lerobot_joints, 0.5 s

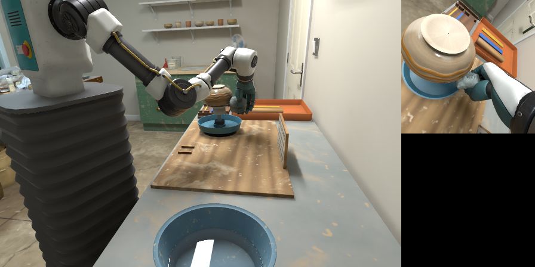R joints 23 34 90 46 -91 -20, 488 -399 113, -20 -4 -98, 89 40 -20, 0, tips 15 47 121, 23 59 125, 4 56 125, -13 51 122, -28 54 109. Torso joints 449. Base. Camera -405 -890 412, 73 58 -36, 60 -80 -5
{"j1.pos": 23.3, "j2.pos": 33.8, "j3.pos": 90.4, "j4.pos": 45.6, "j5.pos": -90.8, "j6.pos": -20.3, "grip.pos": 0, "thumb_x.pos": 15.3, "thumb_y.pos": 46.5, "thumb_z.pos": 121.1, "index_x.pos": 22.6, "index_y.pos": 58.7, "index_z.pos": 125.4, "middle_x.pos": 4.2, "middle_y.pos": 55.9, "middle_z.pos": 125.1, "ring_x.pos": -12.7, "ring_y.pos": 51.4, "ring_z.pos": 121.9, "little_x.pos": -27.9, "little_y.pos": 53.7, "little_z.pos": 109.3, "t1.pos": 448.7, "forward.pos": 0.0, "left.pos": 0.0, "turn_left.pos": 0.0}

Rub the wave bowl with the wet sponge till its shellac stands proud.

{"j1.pos": 35.3, "j2.pos": 25.7, "j3.pos": 78.6, "j4.pos": 39.3, "j5.pos": -95.0, "j6.pos": -37.7, "grip.pos": 0, "thumb_x.pos": 18.2, "thumb_y.pos": 66.7, "thumb_z.pos": 110.8, "index_x.pos": 20.2, "index_y.pos": 41.3, "index_z.pos": 118.4, "middle_x.pos": 4.4, "middle_y.pos": 48.0, "middle_z.pos": 121.2, "ring_x.pos": -12.7, "ring_y.pos": 51.5, "ring_z.pos": 122.0, "little_x.pos": -27.9, "little_y.pos": 53.7, "little_z.pos": 109.3, "t1.pos": 448.8, "forward.pos": 0.0, "left.pos": -0.1, "turn_left.pos": 0.0}
